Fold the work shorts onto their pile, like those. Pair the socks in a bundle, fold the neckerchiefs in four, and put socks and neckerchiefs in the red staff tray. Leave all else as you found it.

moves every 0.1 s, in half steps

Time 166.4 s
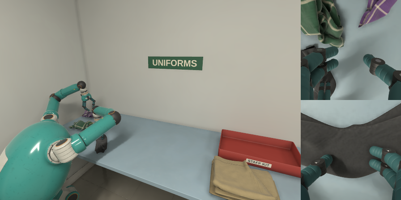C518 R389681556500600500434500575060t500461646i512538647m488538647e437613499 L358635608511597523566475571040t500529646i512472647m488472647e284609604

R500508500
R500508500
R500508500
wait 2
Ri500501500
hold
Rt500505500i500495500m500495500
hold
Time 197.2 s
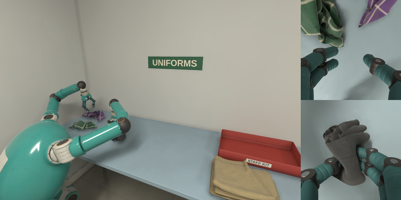C518 R430660540500600501413500548011t500483645i512512646m488511647e456613471 L358635608511597523566475571040t500529646i512472647m488472647e284610604

R512450496506526500500
R513458499509530499500
R516458502511532500500
R520460504511532500500
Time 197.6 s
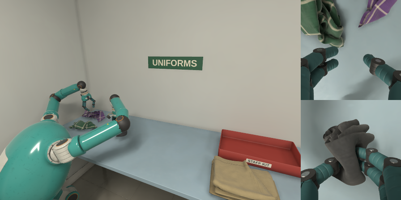C518 R433652540501600507424496564011t500484645i512512646m488511647e456608467 L358635608511597523566475571040t500529646i512472647m488472647e284610604

R522462504509532499500
R526466504509532499500
R528470507511532500500
R531472508511532500500
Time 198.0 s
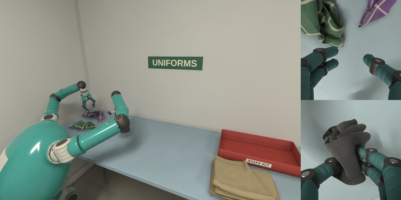C518 R439643542504599515444490582010t500484645i512512645m488511647e456605464 L358635608511597523566475571040t500529646i512472647m488472647e284610604

R535474509509532499500e498486488
R537480510509532499500e497486490
R537484510509532499500
R536488512509530499500
